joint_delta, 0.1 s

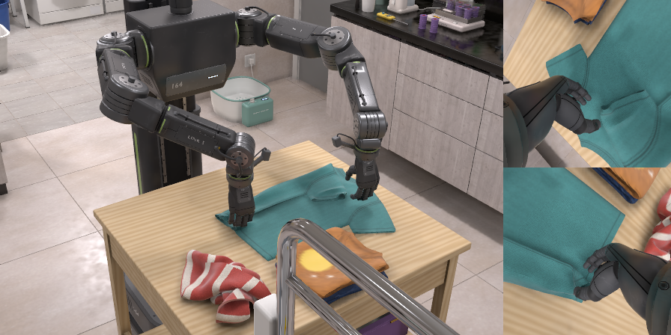R joints 93 24 -116 81 101 -68 63, 500 -89 864, -65 11 -75, 74 -13 -66, 38, tips 12 14 104, 17 64 105, 3 65 106, -10 65 102, -23 66 92. L joints 93 25 -121 56 111 -70 16, 581 212 874, -63 11 -77, -76 13 64, 38, tips 12 -14 104, 18 -64 105, 4 -64 105, -10 -65 102, -23 -67 92. Torso joints 718. Base. Camera 1663 -795 1776, -73 47 -50, 54 84 -1

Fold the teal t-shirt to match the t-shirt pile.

R536506479546436540560501t500500500i500500500m500501500r500501500l500500500 L526532496564464566538501t500500500i500500500r500499500l500500500 B500500500
